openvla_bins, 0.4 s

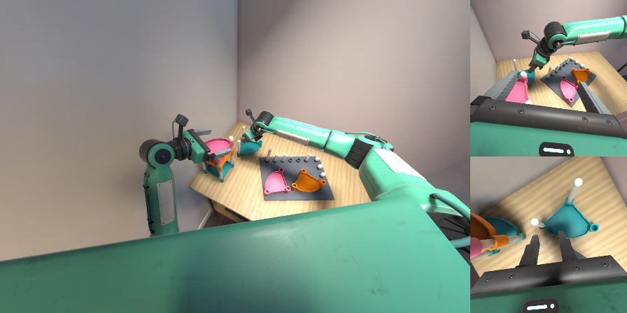R 69 -97 869, -27 25 93, 74 -57 37, 34. L -65 -55 563, 70 -23 68, 63 64 -43, 110. Base. Camera 1651, 0 -56 -83

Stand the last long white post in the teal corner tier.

169 137 122 129 158 173 80 128 128 128 128 128 128 255 128 128 128
